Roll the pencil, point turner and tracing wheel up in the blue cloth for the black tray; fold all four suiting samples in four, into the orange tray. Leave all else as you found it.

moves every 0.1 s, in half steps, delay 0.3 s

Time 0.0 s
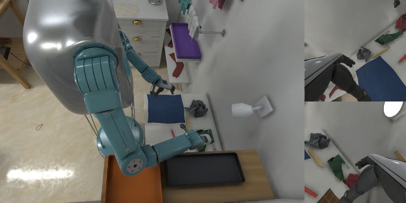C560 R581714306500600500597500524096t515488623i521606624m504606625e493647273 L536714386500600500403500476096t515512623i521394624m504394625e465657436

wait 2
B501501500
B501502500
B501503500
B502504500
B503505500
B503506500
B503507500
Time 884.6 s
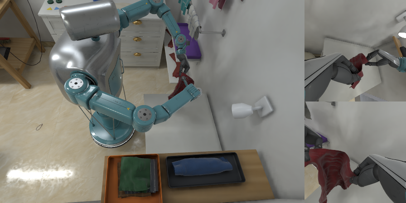C560 R573703380476590536596515524000t514541625i519551626m505548624e503652313 L561692410460529413425435513000t515457624i520448626m505452626e515635503

R494484492490502498500 L501496508526512484500e499466487
R493484494489502500500 L501496508526512484500e502470484
R493484494489504500500 L501496508528510483500e500470485
R492486497491504500500 L500494509528510483500e500472485
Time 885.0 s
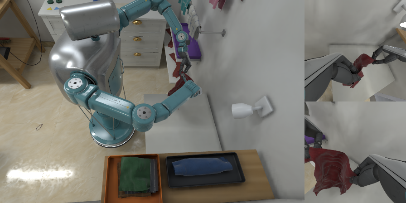C560 R572700379478592531596516521000t514541625i519551626m505548624e503648312 L561692412457547423420441509000t515457624i520448626m505452626e515628501

R493488494490502498500 L501494508526510484500e499470483
R493488494491502500500 L501496508526508484500e499472483
R491488495492504501500 L499498507528508483500e499474483
R490488498492506501500 L501496506528508483500e499476483
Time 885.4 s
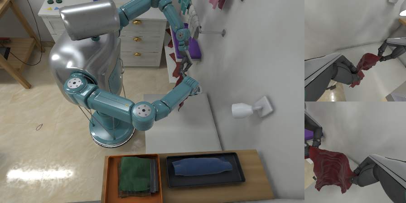C560 R571697378479595525597516518000t514541625i519551626m505548624e503644312 L562691415459565437414450504000t515457624i520448626m505452626e515622498

R490488498492506501500 L501496506528508483500e501480482
R489488496494504501500 L499498507528506483500e500482485
R489488496494504501500 L499496507528504483500e502486484
R488490497492506501500 L499496507528504485500e502486484
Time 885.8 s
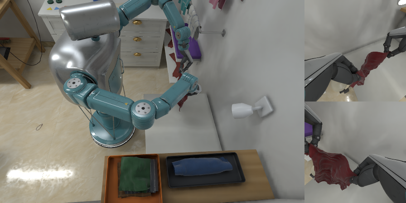C560 R569694377479596520597518513000t514541625i519551626m505547624e503640312 L562692417464581454408460500000t515457624i520448626m505452626e515617494

R486490498492506501500 L500496509528504485500e504490483
R486488498492506501500 L498496510530504483500e504490483
R488490497492504501500 L497496508526502484500e504492483
R493494499 L497496503517502490500
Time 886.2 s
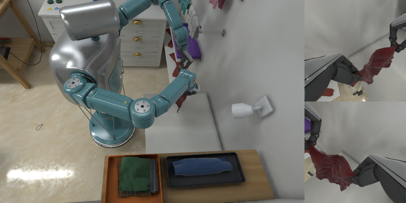C560 R566692376480597516598519509000t514541625i519551626m505547624e502637312 L562691419473592473404471496000t515457624i520448626m505453626e515615491

R497498499
hold
R500500500500502500500 L500500500
hold
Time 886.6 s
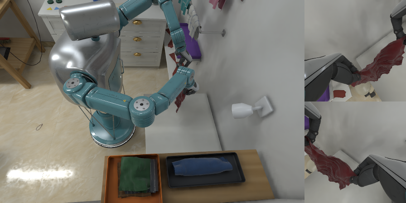C560 R565691375479597513598520506000t514541625i519552626m505547624e502635312 L562691421480597485402479494000t515457624i520448626m505453625e515613488

hold
hold
hold
hold
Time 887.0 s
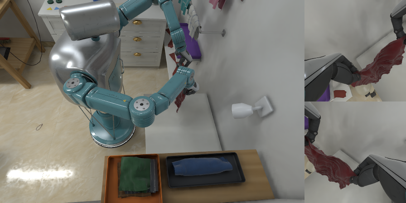C560 R565691375480597513598520505000t514541625i519552626m505547624e502635312 L562691421480597485402479494000t515457624i520448626m505453625e515613488

hold
hold
hold
hold
